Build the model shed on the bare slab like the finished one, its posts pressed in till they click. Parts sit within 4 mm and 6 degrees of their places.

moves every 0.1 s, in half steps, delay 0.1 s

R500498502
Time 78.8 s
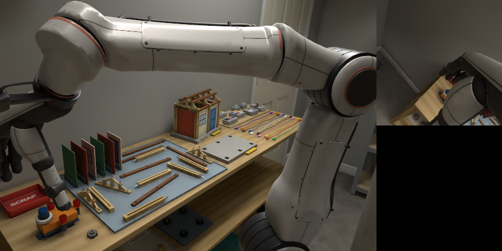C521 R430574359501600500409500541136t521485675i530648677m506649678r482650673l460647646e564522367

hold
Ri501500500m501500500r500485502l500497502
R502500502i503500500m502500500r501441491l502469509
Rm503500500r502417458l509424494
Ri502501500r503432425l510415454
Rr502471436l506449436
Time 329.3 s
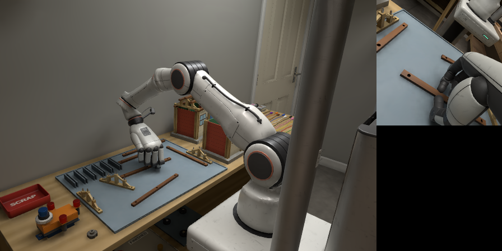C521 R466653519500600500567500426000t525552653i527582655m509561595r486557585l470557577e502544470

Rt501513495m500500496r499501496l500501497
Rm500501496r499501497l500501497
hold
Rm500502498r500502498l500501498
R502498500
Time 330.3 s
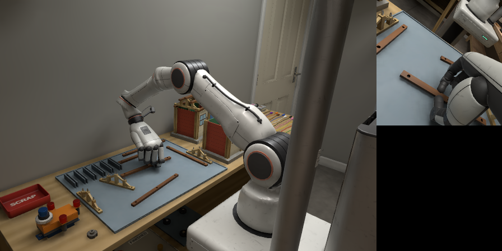C521 R466648519500600500568500426000t525552654i527582656m509564589r485561579l469559572e503542469

R509434517500478500500
R515428530500464500500
R519428542500450500500
R522432551500440498500
R527436554502434498500
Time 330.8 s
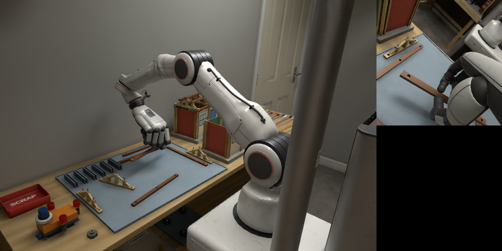C521 R470631528499600499590501456000t525552654i527582656m509564589r485561579l469559572e505534466

R529442556502430498500
R529450554502432498500
R529454552502432498500
R528456550502432500500
R530458550504430499500
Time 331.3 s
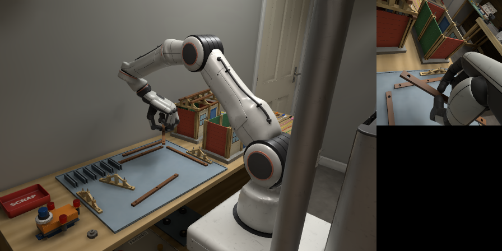C521 R478618543499600498598501519000t525552654i527582656m509564589r485561579l469559572e513521459

R534460547504432499500
R534462545504432499500
R536462545502430500500
R537464543502432500500
R539464542502432502500
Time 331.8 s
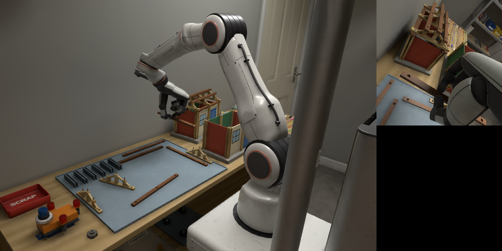C521 R488608555500600498567501574000t525552654i527582656m509564589r485561579l469559572e527508450

R541466540502432502500
R542470536504436501500
R544472531504442501500
R541474528502446502500
R538476524502454502500
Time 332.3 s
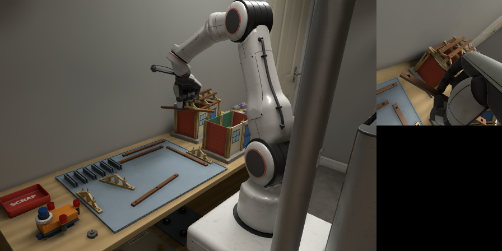C521 R498601565501600499516501599000t525552654i527582656m509564589r485561579l469559572e540501444

R536480523503460504500
R531482517500466502500
R531484515500468502500
R528486512502472502500
R530486511502472502500
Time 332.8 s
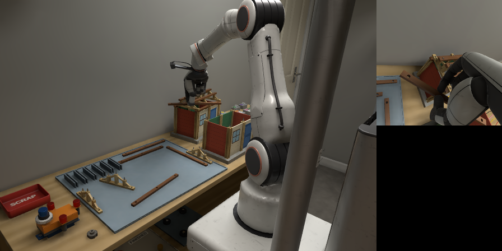C521 R507597570501600499483501599000t525552654i527582656m509564589r485561579l469559572e546500444

R528488512500474502500
R530488511500474502500
R532490509500472502500
R534488509500472500500
R540488510500470500500
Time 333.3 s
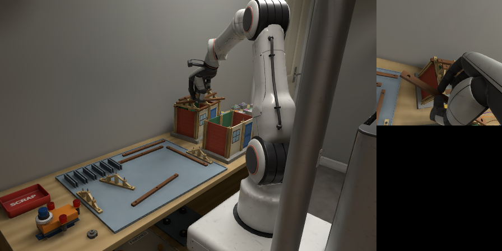C521 R515594573500600500458501591000t525552654i527582656m509564589r485561579l469559572e550501447

R542490509500470502500
R550492508500468502500
R554494507500466500500
R562498506500466500500
R561506504498470500500
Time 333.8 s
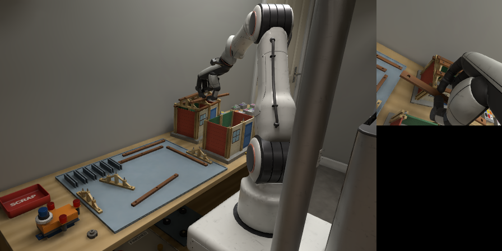C521 R530593576500600501430500572000t525552654i527582656m509564589r485561579l469559572e556504453

R561522502498480500500
R553538500500490500500
R534540499
R514530498
R503520495
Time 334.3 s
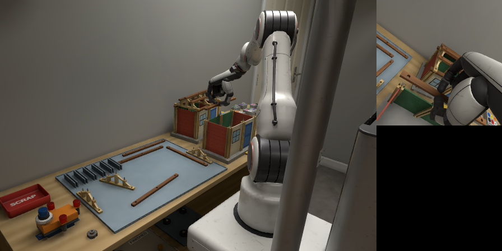C521 R540601576500600500425500566000t525552654i527582656m509564589r485561579l469559572e560507458

R499510496
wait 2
R500496498500500500500
hold
R500498498
R500506498500502500500
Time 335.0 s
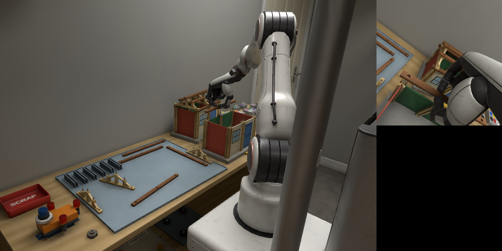C521 R540603576500600500425500567000t525552654i527582656m509564589r485561579l469559572e560507459

R500512498498504500500t503512495
R498514498
R498512498500502500500
R499510496500502500500
R499506496
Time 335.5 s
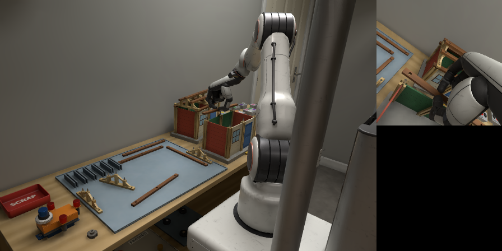C521 R540606576500600499427501568000t526552654i527582656m509564589r485561579l469559572e560508460

hold
R500500498
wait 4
R499498496
R499498494
hold
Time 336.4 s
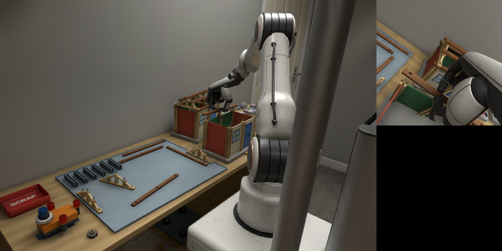C521 R539607576500600499427501568000t526552654i527582656m509564589r485561579l469559572e560508460

hold
R500496498
hold
R500498498500496500500
R500498500500490498500
R500498500500488498500
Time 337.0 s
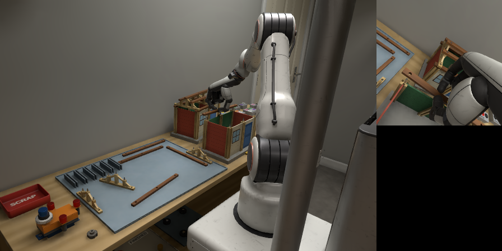C521 R539607576500600499425501566000t526552654i527582656m509564589r485561579l469559572e560509461

R500498500500490498500
R500498498500494498500t501512494
R500498498
hold
hold
hold
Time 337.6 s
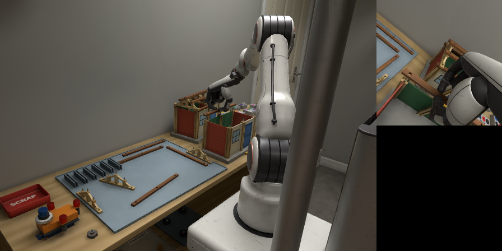C521 R539607576502600498422502562000t526552654i527582656m509564589r485561579l469559572e560510462

hold
R501500496
R501504496
R500508498
R500510498
R499510496
R499508496
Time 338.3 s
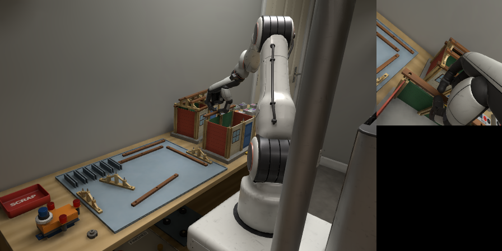C521 R540610576502600498422502562000t526552654i527582656m509564589r485561579l469559572e560510463

R499508496
R500508498
R500508498
R502508498
R501506496
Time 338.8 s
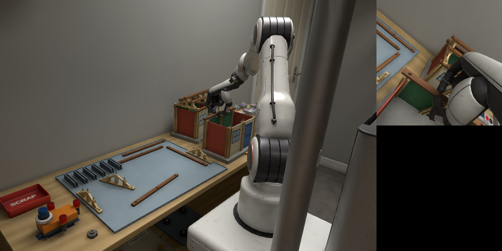C521 R539612576501600498422502562000t526552654i527582656m509564589r485561579l469559572e560511464

hold
hold
Rt500509496i501491495
Rt500503499i500497499
Rt500499500i500501500
Rt500498500
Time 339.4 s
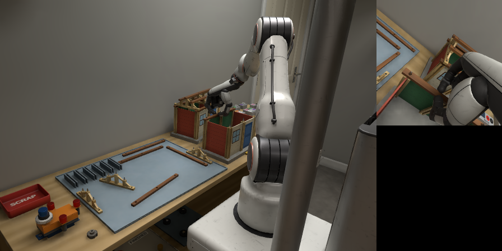C521 R539612576501600498422502562000t526552654i526582656m509564589r485561579l469559572e560511464

Rt500498500i500502500
R500500498t500497500i500502500
Rt500494500i499506500m500499503r500499502l500499502
Rm500499508r500498506l500499504
Rt499496500m500499508r501495507l501497508
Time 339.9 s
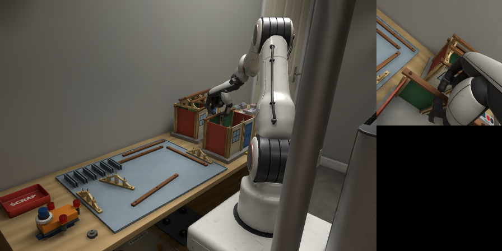C521 R540613576502600498422502562008t525546654i526588656m509563591r485560581l468559573e560511464

Rm500500509r500498508l501499506
Rm500499508l501500502
R500496498r500501505l501500502
R500490498m500500503r500500503l500500502
R499478496r500500503
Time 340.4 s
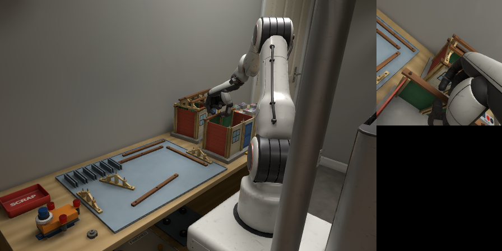C521 R539613576502600498422502562011t525543654i525590656m509561604r486558591l469557580e560511464

R499464494500502500500m500500501r500500502l500500502
R491450481500506500500m500500501l501500502
R480444465500512500500
R469456448500524500500l501499501
R464472439500534500500
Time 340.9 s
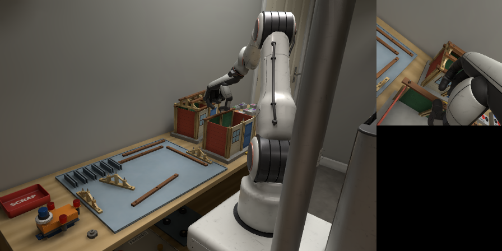C521 R537602572501600498426502567011t525543654i525590656m509562605r486557594l470557583e558504453

R461484433500538500500l500499501
R463490435500538498500
R469496444500536498500
R472500454500532498500
R475500459500528498500
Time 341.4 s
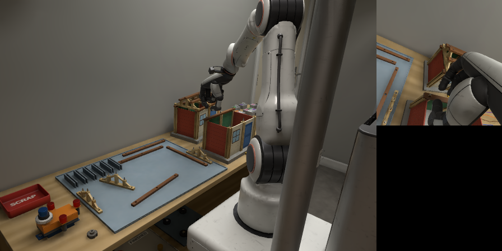C521 R527599556501600498454502589011t525543654i525590656m509562605r486557594l469556584e554496432

R478502463500528500500
R480502467500526500500
R481502471498524500500
R481502471498524500500
R483504470500524498500
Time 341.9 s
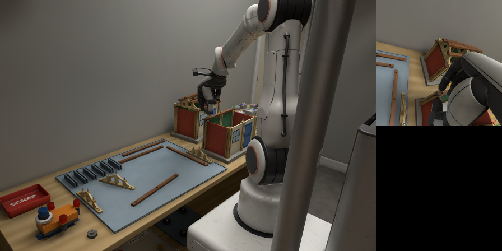C521 R520600546500600498480502598011t525543654i525590656m509562605r486557594l469556584e553494423

R483504472500524498500
R483504472500524500500
R483504470500526500500
R480508465498530498500
R478506463500536498500
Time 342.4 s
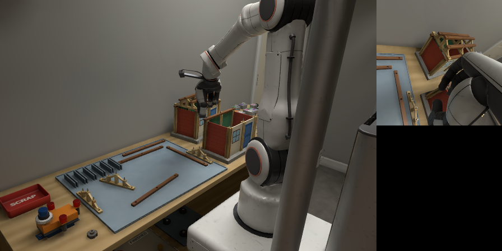C521 R515602538501600498505502600011t525543654i525590656m509562605r486557594l469556584e553493419

R475508459500540500500
R472512452500546500500
R469514446498552498500
R464518441498560498500
R462520439498564498500
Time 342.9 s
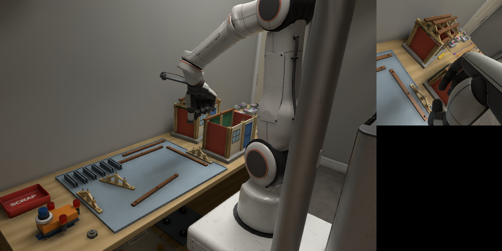C521 R507605525500600499549501587011t525543654i525590656m509562605r486557594l469556584e550493419

R461524435498566498500
R459526432498568498500
R458530428496570499500
R458532430496570501500
R458534428496570501500
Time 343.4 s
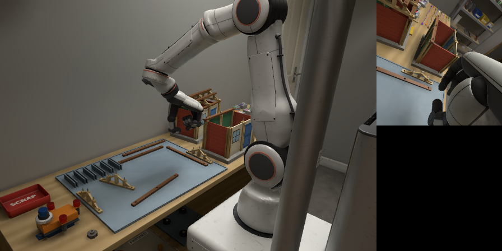C521 R496611509500600500589500546011t525543654i525590656m509562605r486557594l469556584e535497429

R458534428494568501500
R458538426494570501500
R455544422496570501500
R452552417496568501500
R452556415496566503500
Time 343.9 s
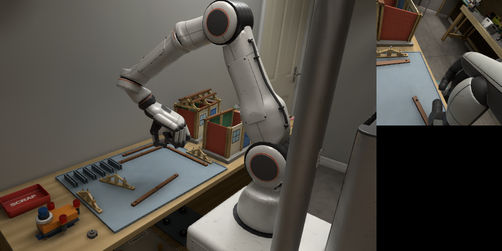C521 R482623487501600501597499476011t525543654i525590656m509562605r486557594l469556584e520505437

R455562420497558505500
R458566428495548505500
R466572441495530505500
R475572455497514505500
R486558474
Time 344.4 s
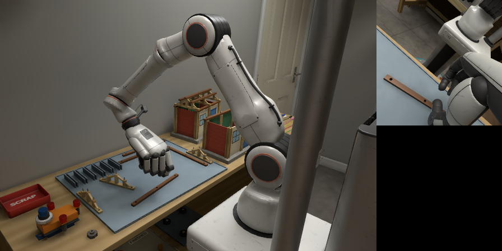C521 R472639471502600501582499443011t525543654i525590656m509562605r486557594l469556584e509513440

R494538487
R499518496
R502508498
hold
R502500500
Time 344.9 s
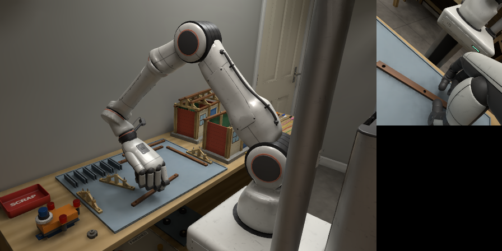C521 R471647469500600500582500442011t525543654i525590656m509562605r486557594l469556584e507515441

R502500500
hold
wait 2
R504498501
hold
hold
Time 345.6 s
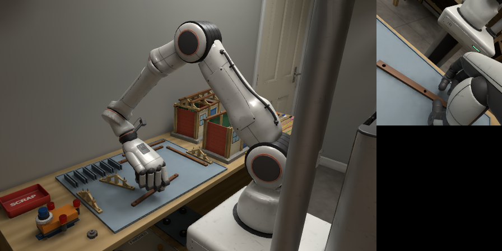C521 R471647469500600500582500442011t525543654i525590656m509562605r486557594l469556584e507515442

R502500500
R504508499
R504516499
R504520499
R502520500
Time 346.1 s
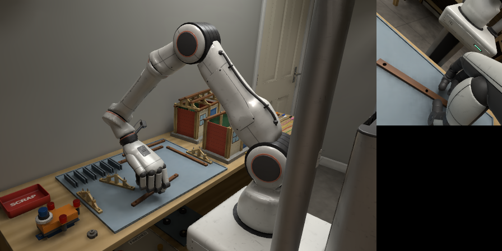C521 R471651469500600500582500442011t525543654i525590656m509562605r486557594l469556584e505516443

R502516500
R502510500
R502504500
Ri499501501
Rt500503499i500498500m500500499r500500499l501500499
Rt500506498i500496499m500499495r500500496l501501496
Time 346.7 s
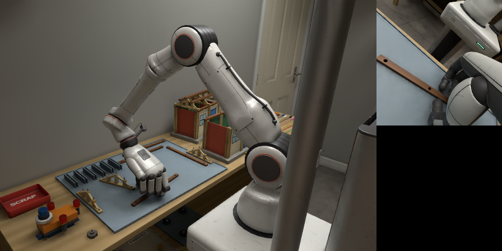C521 R471653469500600500582500442010t524544654i525590655m509562605r486557593l469555584e504517443

Rt501509497i501493498
Rt501512496i502489496m500500495r500500496l501501496
Rt501511496i502490496m500500495r500500496l501501497
Rt501509497i502491497m500500496r500500496l501501497
Rt501509497i501490497m500500496r500501496l500501497
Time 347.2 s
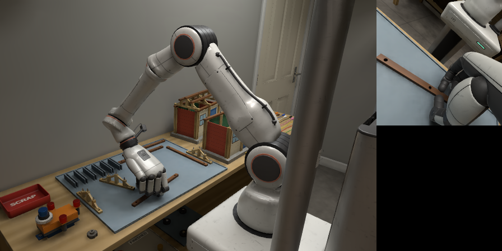C521 R471653469500600500582500442000t525553652i526584654m509561597r486557587l470557578e504518443

Rt500510496i501489496m500500496r500501496l500501497
Rt501511496i502488495m500500496r500501496l500501497
Rt501512495m500501496r499501496l500501497
R502500500i502487494
R504498499m500502498r499502498
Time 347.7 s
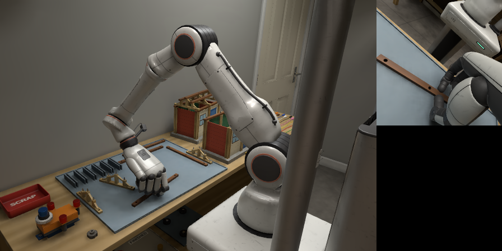C521 R471653469500600500582500442000t525553653i526583655m509562590r486559581l469559573e504517443

R504490499m500502498l500500499
R502478500
R505458503
R511442508
R526428520
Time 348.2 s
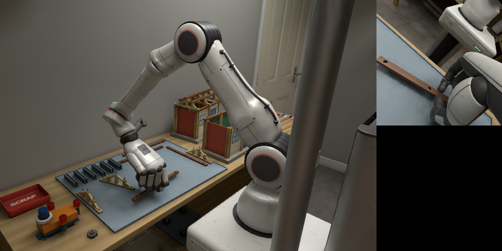C521 R472645470499600500582500442000t525553653i526583655m509564589r485560580l469559572e509513441

R541420538
R558418556
R569424566
R579430574
R584436580
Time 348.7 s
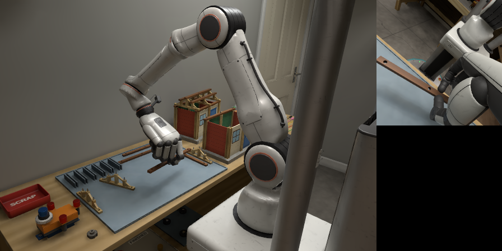C521 R487624484498600499582501443000t525553653i526583655m509564589r485560580l469559572e523505440

R588442583501502496500
R591448585501504496500
R591454587501506496500
R591456589502506498500
R593462588502506498500
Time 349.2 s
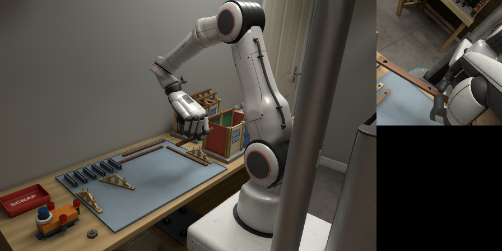C521 R514609509498600499579501439000t525553653i526583655m509564589r485560580l469559572e534502444

R593464588501504496500
R593468588501504496500
R594470590502506498500
R596476590502506498500
R596478590502506498500
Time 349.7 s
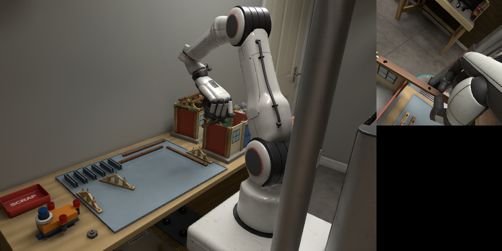C521 R537601530498600498577500436000t525553653i526583655m509564589r485560580l469559572e541506455

R591484585
R583490578504502497500
R576498571504502497500
R562506557
R543512540
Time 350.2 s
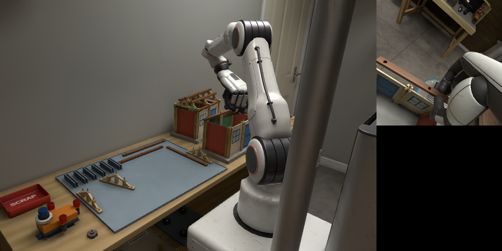C521 R560600551498600498575500433000t525553653i526583655m509564589r485560580l469559572e547515469

R524518522
R509516509
R504510501502500498500
hold
hold
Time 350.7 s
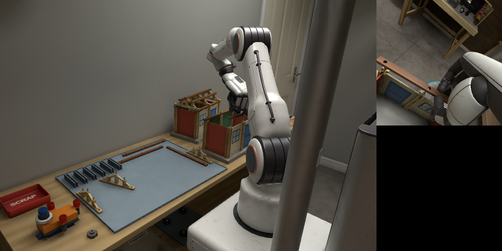C521 R562603553499600499575500434000t525553653i526583655m509564589r485560580l469559572e548518472

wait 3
R499498496
hold
R499498496
hold
hold
R499504496502502500500
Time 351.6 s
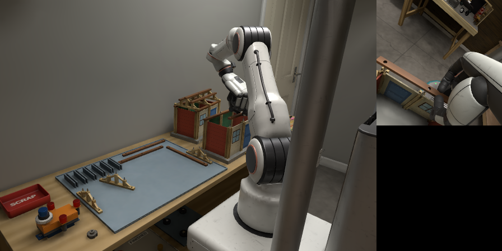C521 R562603553500600499575500434000t525553653i526583655m509564589r485560580l469559572e548518471

R499510494504502499500
R499512494504502497500
R499512496504502497500
R500510498
R501504496
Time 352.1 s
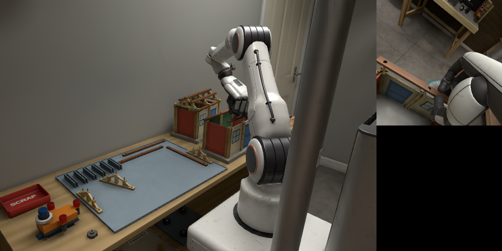C521 R562607553501600502573500432000t525553653i526583655m509564589r485560580l469559572e547517471

R501500496
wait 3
R502500498
R502502498
R500506498
R500508498
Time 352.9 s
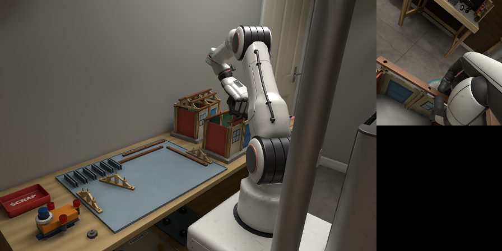C521 R562608553501600502574500432000t525553653i526583655m509564589r485560580l469559572e547517471

R500510498
R501508496
R499508496
R500508498
R500510498
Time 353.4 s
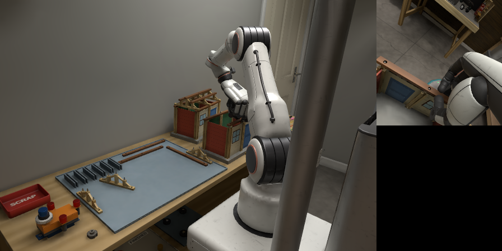C521 R562611553501600502574500432000t525553653i526583655m509564589r485560580l469559572e547518472

R502510498
R502508498
hold
R500498498
hold
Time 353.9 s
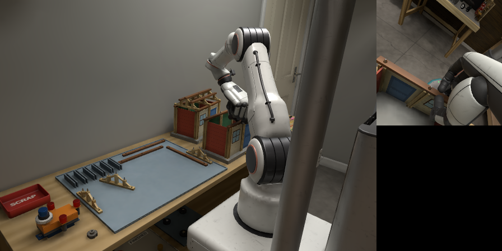C521 R562613553501600502573500432000t525553653i526583655m509564589r485560580l469559572e547518472

hold
R501498496
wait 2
Rt502510496i502490495r500501499
Rt501504498i501496498
Rt500499500i500501500r500499500
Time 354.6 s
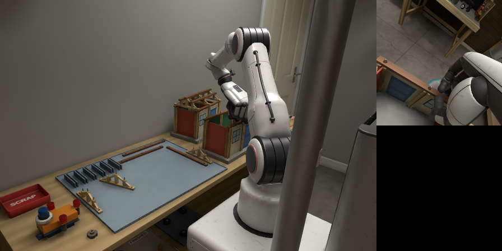C521 R562613553501600502574500432000t525553654i526583655m509564589r486561579l469559572e547518472

Rr500499500
Rt500498500i500502500
Rt500497500i500502500
Rt500493500i499505500m500499502r500500502l500499501
Rt500494501m500499508r500497504l501498505
Ri499503501m500497510r500498508
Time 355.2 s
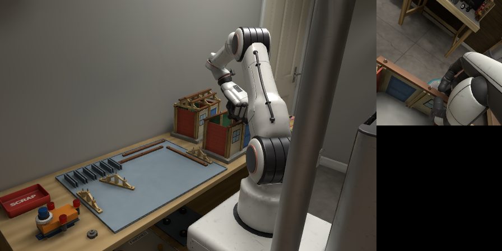C521 R562613553501600502574500432007t525547654i525588656m509563590r486559581l468558573e547518472

Rm500498510r500499506l501498508
Rt500499500m500500508r500500504l500499505
R500496498r500500503l500500504
R500492498r500500503l501500502
R500482498m500500502r500500503l501500502
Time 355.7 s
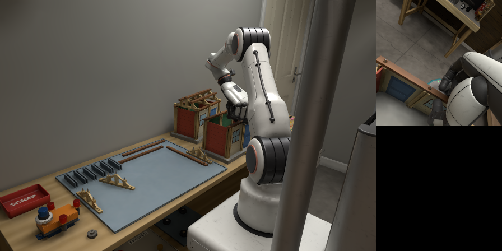C521 R562612553501600502574500432011t525544654i525590657m509562604r486557590l469556582e547518472

R497472494r500500503l501500502
R479466483502496500500r500500503l501500502
R454466469500492500500
R428474453500484500500
R412486443500474500500
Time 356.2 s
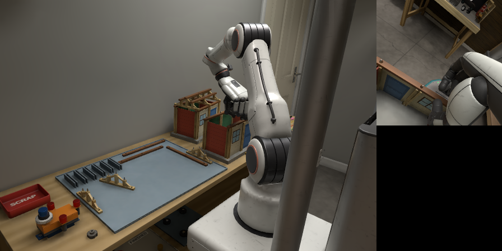C521 R555605549501600502577501436011t525544654i525590657m509561605r486557594l470556585e544513465

R398494433500462498500
R391498428498454498500
R387502425498448500500
R385506427498444500500
R383508426498438500500
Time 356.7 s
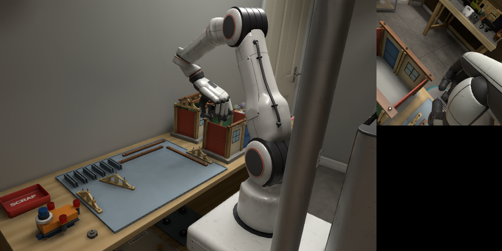C521 R525605531501600502596500472011t525544654i525590657m509561605r486557594l470556585e535503446

R385510427498436500500
R385514427498434502500
R387516427496434503500
R387518427496434503500
R385522429498434502500
